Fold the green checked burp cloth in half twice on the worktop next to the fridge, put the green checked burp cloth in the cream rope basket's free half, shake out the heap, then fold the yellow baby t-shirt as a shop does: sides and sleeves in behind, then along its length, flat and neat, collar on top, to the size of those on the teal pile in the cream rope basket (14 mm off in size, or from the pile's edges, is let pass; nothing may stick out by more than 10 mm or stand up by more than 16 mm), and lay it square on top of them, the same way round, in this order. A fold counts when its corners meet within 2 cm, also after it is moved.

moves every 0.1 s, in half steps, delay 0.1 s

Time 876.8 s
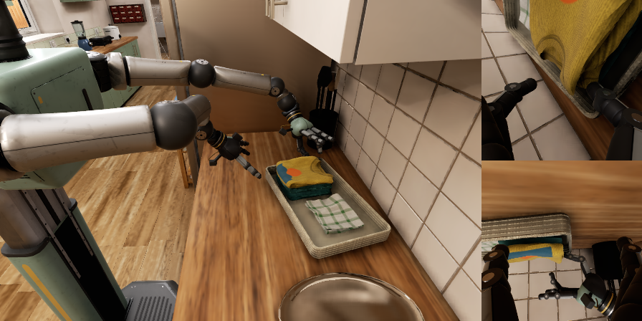C533 R505630444569571517477499597127t500425645i523602629m500574647r477603629e463551363 L564626455538563433469577556060t500540645i523398630m500462647r477401632e460558486

L495496489
L495498489
L497498490r500496496
L497498490
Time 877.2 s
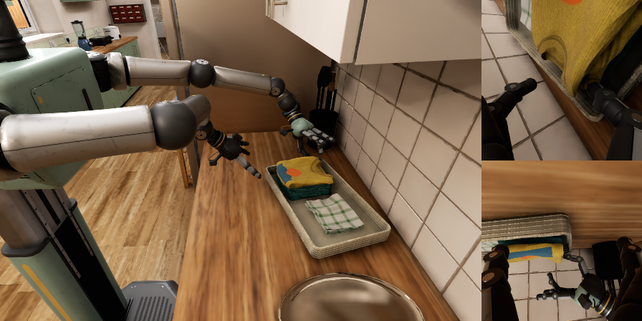C533 R505630444569571517477499597127t500425645i523602629m500574647r477603629e463551363 L564626453538563433469577556060t500540645i523398630m500462647r477401633e460558485

hold
L495498492r500496496
hold
hold
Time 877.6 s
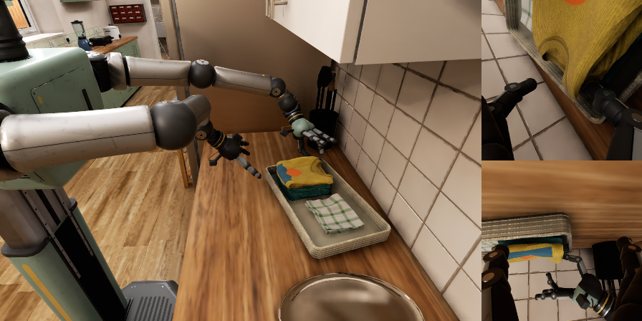C533 R505630444569571517477499597127t500425645i523602629m500574647r477603629e463551363 L565626452538563433469577556060t500540645i523398630m500462647r477402633e460558484

Lr500496496
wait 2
L496498496500500502500t500498500m500502500
L497500494502500502500t500497500i500500499m500505500r500496497
L497500490t500499500i500499499m500501500r500495496
L497500492502500502500t500496500m500504500
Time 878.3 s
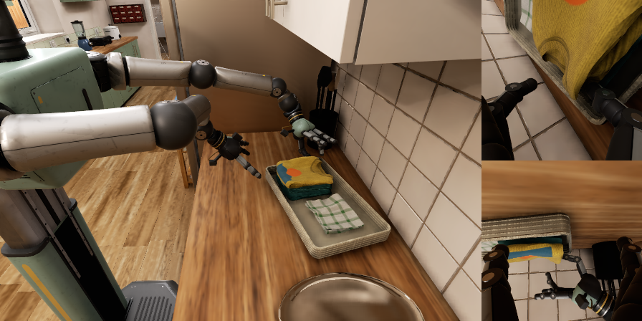C533 R505630444569571517477499597127t500425645i523602629m500574647r477603629e463551363 L565626452537564433469577556057t500538645i523399630m500464647r477402633e461558483

L495500492502500502500t500498500r500498498
L497498490502500502500t500495500i500500499m500509499r500501501
L497500492502500502500t500498500i500498498m500502500r500499499
L497500492504500502500t500495500m500504500
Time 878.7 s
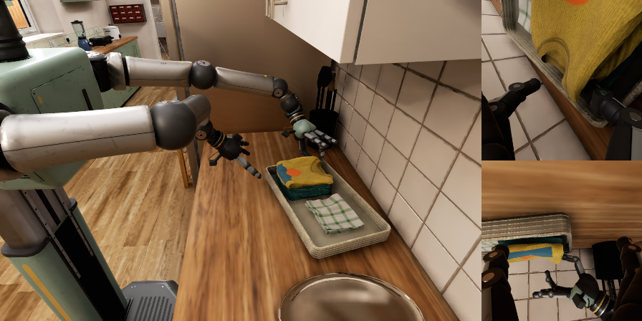C533 R505630444569571517477499597127t500425645i523602629m500574647r477603629e463551363 L565627451536566434468575557050t500535645i523400631m500468647r477399631e462558480

Lt500499500m500501500
L492498499t500496500i500498498m500507499r500499499
L492500499502500500500t500499500i500497497m500501500r500498498
L492500501502500502500t500496500m500503500
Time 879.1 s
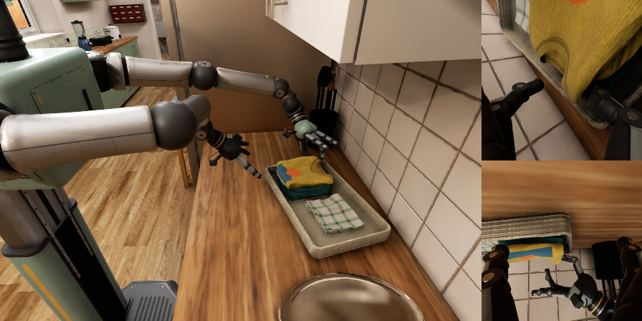C533 R505630444569571517477499597127t500425645i523602629m500574647r477603629e463551363 L566628450536567435467574559043t500532645i523401632m500472646r477399631e463558478

L492500499502500502500t500495500i500496496m500502501
L492500497m500504500
L492500499502500500500t500495500m500504500
L492500499502498502500t500495500m500505500
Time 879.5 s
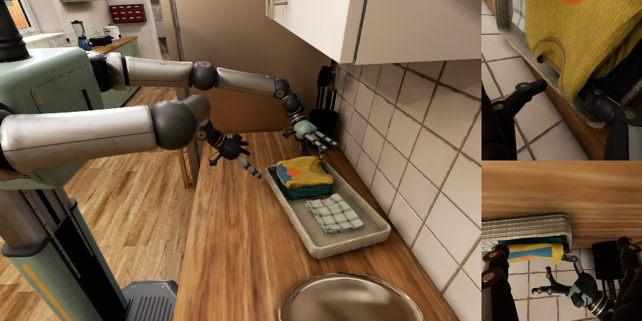C533 R505630444569571517477499597127t500425645i523602629m500574647r477603629e463551363 L565628451535568436466573560035t500528645i523402633m500475647r477400631e463558477

L492498499502498502500t500495500
L492498499502500502500t500499500m500502500r500498498
L492500499t500495499i500497497m500507498r500499499
L494500497504500500500t500498500i500495496m500503500r500498498
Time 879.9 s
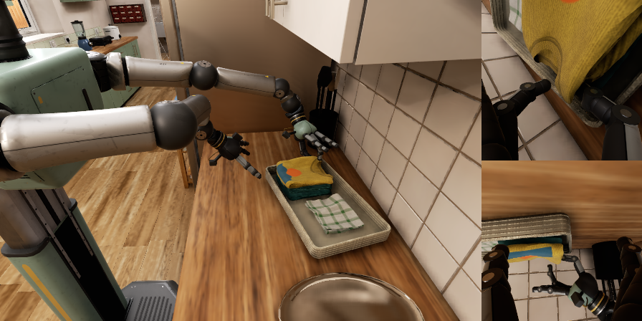C533 R505630444569571517477499597127t500425645i523602629m500574647r477603629e463551363 L565629452535570437465572560026t500523645i523402633m500480647r477400631e463557477

L494500499504500500500t500496500m500504500
L492498501t500496501m500503501r500497497
L492500499502500502500
L492500501t500496500m500504500
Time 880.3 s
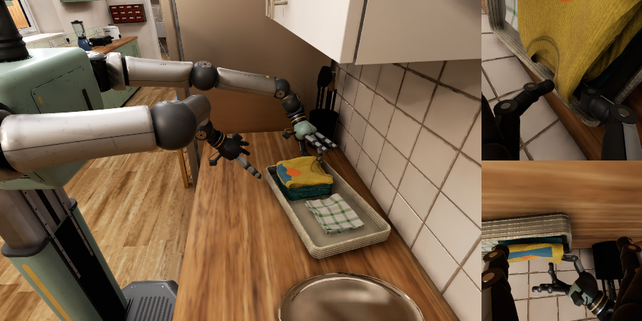C533 R505630444569571517477499597127t500425645i523602629m500574647r477603629e463551363 L565630452534571438465571562019t500520645i523399631m500484646r477401632e463557477

L492498499t500495500
L490500499502500502500t500496499i500500499m500505499r500497497
L492500499t500493498i500502502m500509497r500499499
L492498499502500500500t500492497i500506505m500513495r500503503
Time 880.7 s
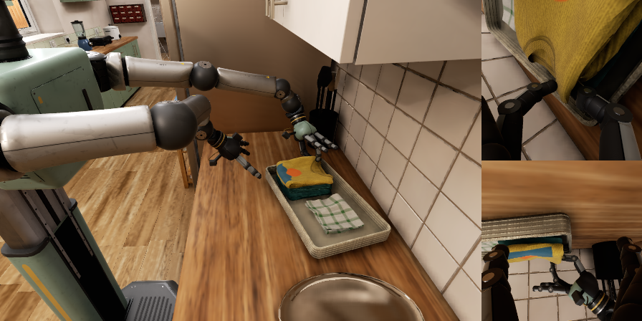C533 R505630444569571517477499597127t500425645i523602629m500574647r477603629e463551363 L565630452533572439464569563010t500516645i523399630m500488646r477401632e464557475

L492498499502500500500t500492497i500507505r500505504
Li500507505r500506505
Li500507505r500506504
Li500507504m500509496
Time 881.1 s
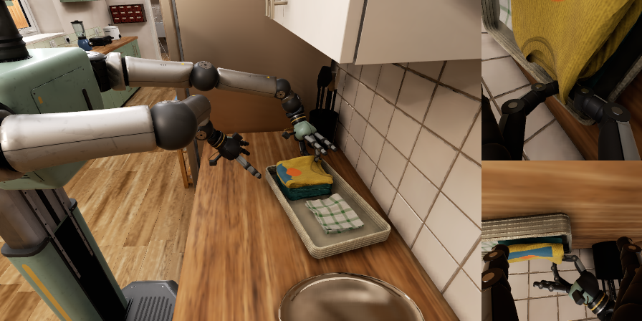C533 R505630444569571517477499597127t500425645i523602629m500574647r477603629e463551363 L565631453533573440464568563002t500512644i523407637m500493645r477406636e464557475

Li500507504r500503502
Li500506503
Li500507503
Li500507503
